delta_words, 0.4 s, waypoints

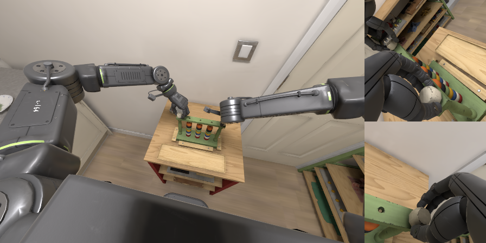R 190 460 328, -1 100 0, 54 1 84, 21, tips 12 22 104, 20 56 105, 5 56 105, -9 36 47, -18 35 43. L -13 460 374, -1 100 1, -91 -1 42, 21, tips 14 -22 105, 20 -55 105, 5 -56 104, -9 -36 47, -18 -35 43. Base. Head 12 54. Camera 1468, 0 81 58, 100 0 0

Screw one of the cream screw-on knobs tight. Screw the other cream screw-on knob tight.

R left 1 up 1 away 1 cw 49 tipright 1 close 15t505515496i499494498m500492497r500500500l500500500 L right 1 down 1 near 2 tipnear 1 cw 50 tipright 1 close 15t498485495i499507498m500506498r500500500l501501501 B500500500
